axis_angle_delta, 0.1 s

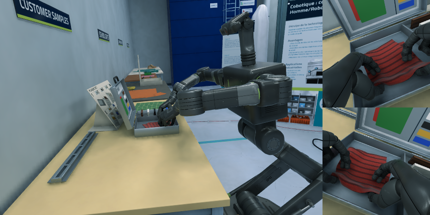R 424 -276 835, 4 37 -93, 100 -5 2, 31, tips 15 24 124, 24 70 125, 6 70 125, -10 41 63, -22 40 57. L 429 -173 835, 0 -38 -93, -100 4 -2, 31, tips 15 -24 124, 23 -70 125, 6 -70 125, -10 -40 65, -22 -39 59. Base. Camera 550 929 1245, -8 -96 -26, -99 10 -7

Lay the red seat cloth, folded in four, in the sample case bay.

right position: 0.0 0.0 0.2; rotation: 0.41 0.34 0.85 0.1; gripper: 3.4; thumb: 0.0 -0.2 0.0; index: 0.0 0.2 0.0; middle: 0.0 0.2 0.0; ring: 0.0 0.0 0.2; little: 0.0 0.0 0.2
left position: 0.0 0.0 0.2; gripper: 3.2; thumb: 0.0 0.1 0.0; index: 0.0 -0.1 0.0; middle: 0.0 -0.1 0.0; ring: 0.0 0.0 0.1; little: 0.0 0.0 0.0
base: 0.0 0.0 0.0
